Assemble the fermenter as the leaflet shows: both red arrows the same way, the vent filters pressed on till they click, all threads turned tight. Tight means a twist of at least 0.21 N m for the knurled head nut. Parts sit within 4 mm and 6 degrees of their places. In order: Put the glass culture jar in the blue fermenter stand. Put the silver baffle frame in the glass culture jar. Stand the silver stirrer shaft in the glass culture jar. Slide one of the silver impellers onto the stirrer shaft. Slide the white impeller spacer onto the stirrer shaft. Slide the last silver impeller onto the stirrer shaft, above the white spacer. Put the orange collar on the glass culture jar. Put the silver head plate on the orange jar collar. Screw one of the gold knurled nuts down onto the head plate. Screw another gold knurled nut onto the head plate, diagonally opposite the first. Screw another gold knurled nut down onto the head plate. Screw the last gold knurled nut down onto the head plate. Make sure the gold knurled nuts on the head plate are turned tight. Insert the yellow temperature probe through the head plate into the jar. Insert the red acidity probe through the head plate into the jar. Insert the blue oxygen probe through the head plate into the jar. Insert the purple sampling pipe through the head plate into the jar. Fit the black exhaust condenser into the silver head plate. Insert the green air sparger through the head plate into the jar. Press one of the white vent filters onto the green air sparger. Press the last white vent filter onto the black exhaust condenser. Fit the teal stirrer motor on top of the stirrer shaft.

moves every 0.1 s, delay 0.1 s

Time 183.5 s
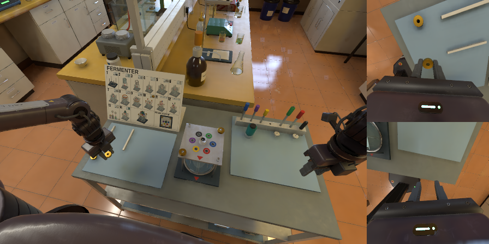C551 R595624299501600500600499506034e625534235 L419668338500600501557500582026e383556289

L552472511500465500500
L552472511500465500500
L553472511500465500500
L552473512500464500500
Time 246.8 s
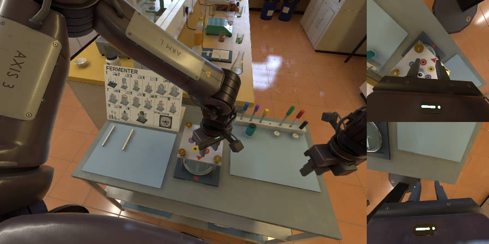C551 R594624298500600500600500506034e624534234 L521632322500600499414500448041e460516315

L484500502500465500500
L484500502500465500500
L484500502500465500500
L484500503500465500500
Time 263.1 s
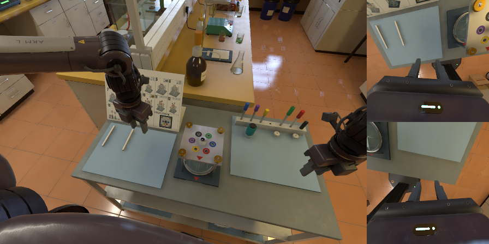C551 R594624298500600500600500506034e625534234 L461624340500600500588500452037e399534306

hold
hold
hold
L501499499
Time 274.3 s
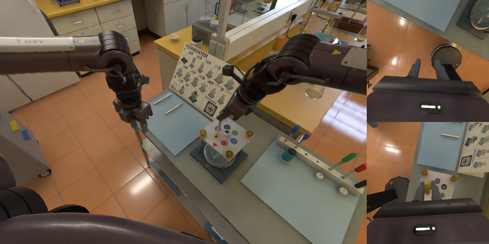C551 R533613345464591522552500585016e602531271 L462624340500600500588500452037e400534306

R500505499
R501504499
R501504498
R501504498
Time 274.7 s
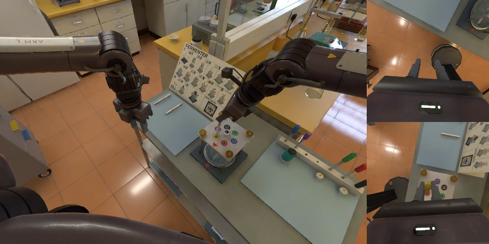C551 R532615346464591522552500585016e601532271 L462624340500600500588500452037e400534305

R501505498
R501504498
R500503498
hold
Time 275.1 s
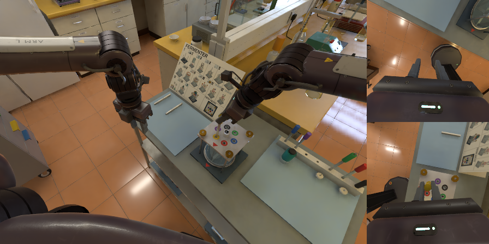C551 R532618346464591522552500585016e602534272 L462624340500600500588500452037e400534306

hold
R501499499
hold
R501504498e496499503
R501512498
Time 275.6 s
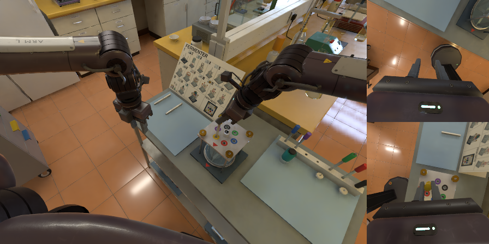C551 R532618346464591522552500585016e601534272 L462624340500600500588500452037e400534306

R501519499
R501524499
R501526498
R500526498
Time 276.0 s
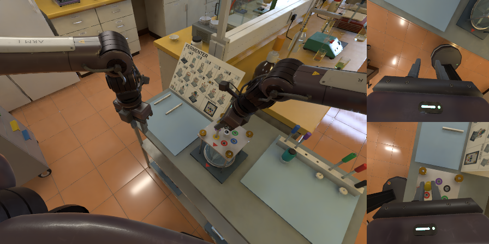C551 R533628346464591522552500585016e601537273 L462624340500600500588500452037e400534306

R500524498
R501521499
R501516499
R501512498
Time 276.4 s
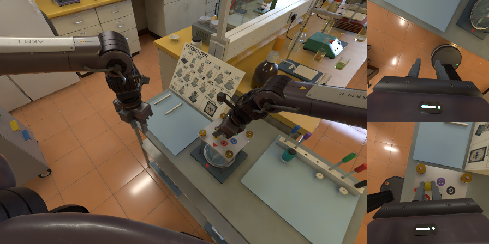C551 R532639346464591522552500586016e600544275 L462624340500600500588500452037e400534305

R501507498500500500510e496502503
hold
hold
hold
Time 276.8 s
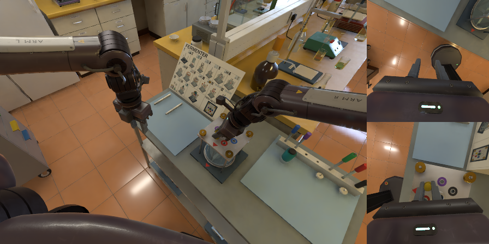C551 R532641346464591522552500586016e599545276 L462623340500600500588500452037e400534306

hold
hold
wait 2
R500489499
R500478499
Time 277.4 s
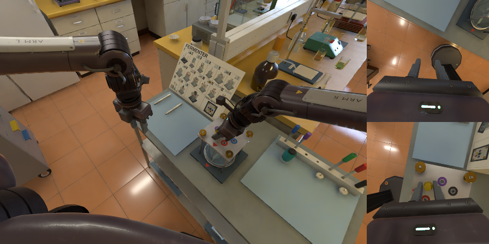C551 R532641345464591522552500586026e599545276 L462623340500600500588500452037e400534305

R501470499
R504469497500501500500
R522477494500505500500
R543489490500509500500e524493477
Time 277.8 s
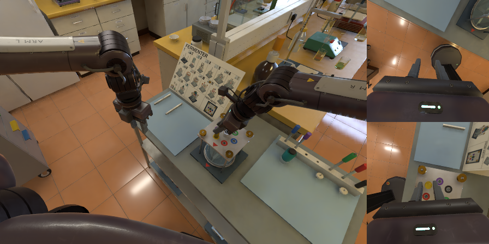C551 R533629345464591522553500585026e601539274 L462623340500600500588500452037e400533305

R557498487500512500500e529497470
R562502485500513500503e530502466
R563504485500514501500e527504465
R563504486500514500500
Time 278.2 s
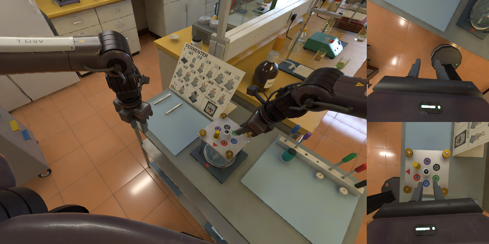C551 R552627341468591527564500577026e614538260 L462624340500600500588500452037e400534306

R562504486500514500500
R562503486500514500500
R562503485500514500500e513504469
R563504485500514500500
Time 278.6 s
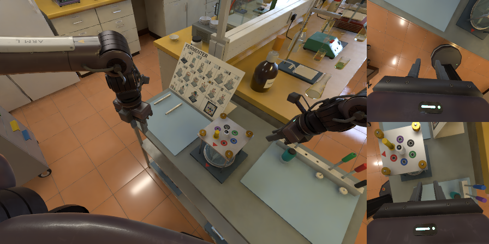C551 R584629334475591534581500559029e624541243 L462623340500600500588500452037e399534306

R563504486500514499500
R562504485500514499503
R562503486500514500500
R562503486500514500500
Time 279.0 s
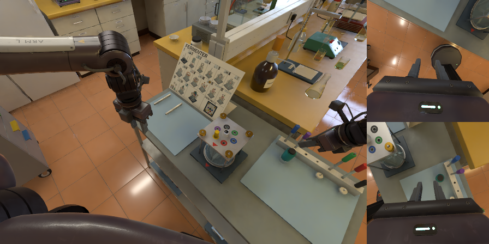C551 R608631329482591538591500542029e628544229 L462623341500600500588500452037e399534306

R563503485500514500500
R562503485500514499500
R562503485500514499500
R560503486500514500500
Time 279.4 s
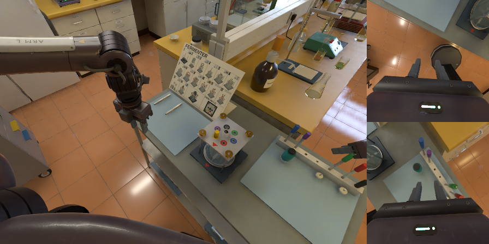C551 R640633322492591541598500519032e629547222 L462623341500600500588500452037e399534306

R554504487500513500500
R544507489500510499500
R527511493500506499500e499501511
R511513497500503499500
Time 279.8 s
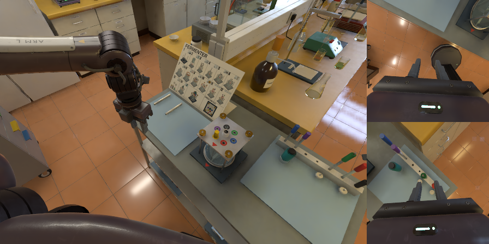C551 R662635316499591542600501502032e629549223 L461623341500600500588500452037e399534306

R502507499
R498502499
hold
hold
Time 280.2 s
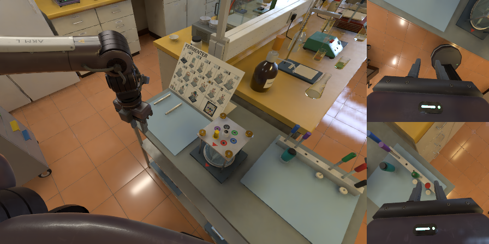C551 R667640315501591542600500498032e628549225 L461623341500600500588500452037e399533306

hold
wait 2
R497498500
hold
hold
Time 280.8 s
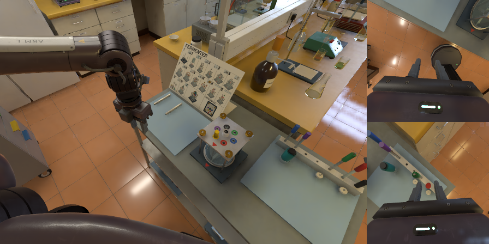C551 R667640315501591542600500498032e628549225 L461623341500600500588500452037e399534306

hold
R499507498
R499516498
R499521499
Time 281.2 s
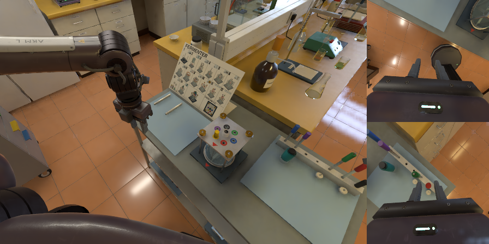C551 R667642315501591542600500498032e629550225 L462623341500600500588500452037e399533306

R499521500
R498517499501501500500
R498512499
R499506498500500500500
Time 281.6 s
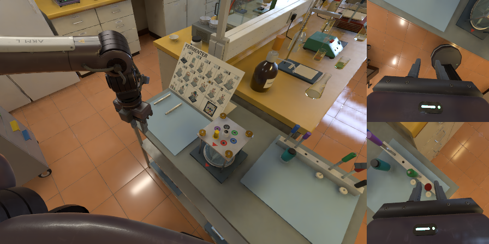C551 R667651315501591543600500497032e628553228 L461623341500600500588500452037e399533306

hold
hold
R498499500500500500468
hold
hold
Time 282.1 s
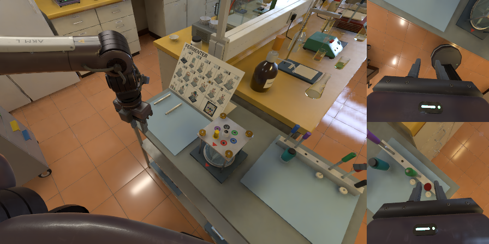C551 R667652315501591542600500497032e628554229 L461623341500600500588500452037e399534306

hold
hold
hold
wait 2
R499488499
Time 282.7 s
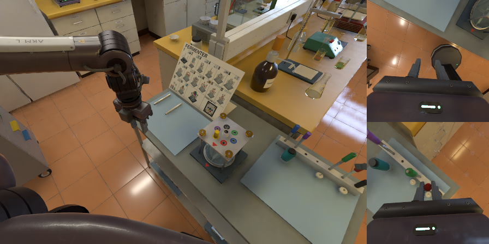C551 R667653315501591542600500497016e628554229 L461623341500600500588500452037e399534306

R499477499
R499470498
R498467498
R497462499e500487495
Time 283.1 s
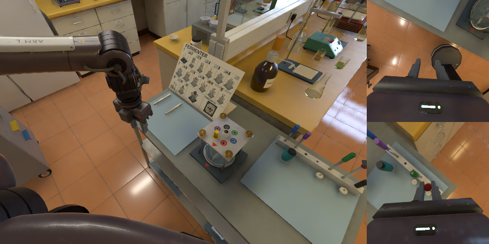C551 R667643315501591542600500497016e628551225 L461623340500600500588500452037e399534306

R493460501e500486495
R473466504500498500500e500490492
R452474507500497500500e500494491
R441479510500497500500
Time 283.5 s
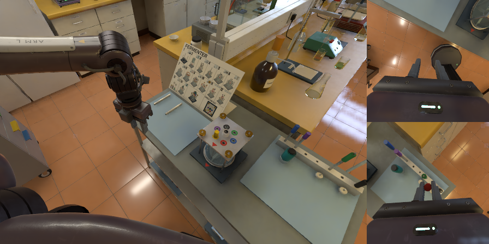C551 R661629316501591543600500498016e628547220 L461623341500600500588500452037e399534306

R438482510500496500500
R438484510500496500500
R439484511500496501500
R438485510500496501500e498490515
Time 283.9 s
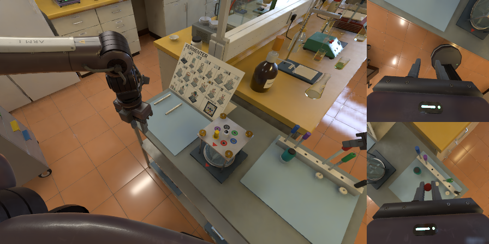C551 R632620322499590543600500504016e629546218 L462624341500600500588500452037e399534306

R438485510500496500500e497488520
R438484510500496500500e496488524
R438484509500496500500e494487528
R438484510500496500500e492485531
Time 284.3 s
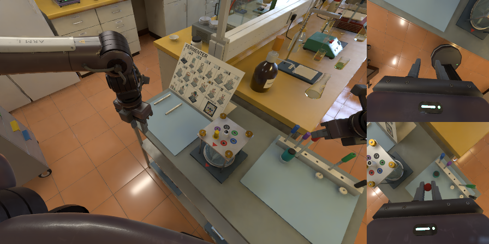C551 R605614327496590542599500510016e628541225 L462624341500600500588500452037e399534306

R439484510500496501500
R439484510500496501500
R439485509500497500500
R439485509500497500500e477482541
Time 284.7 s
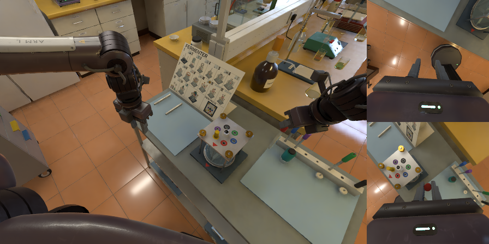C551 R581608332494590542599500515016e624535239 L462624341500600500588500452037e399534306

R439484510500496500500e473482541
R439484510500496500500e470484540
R442487508500496500500e468487537
R456497506e474494528
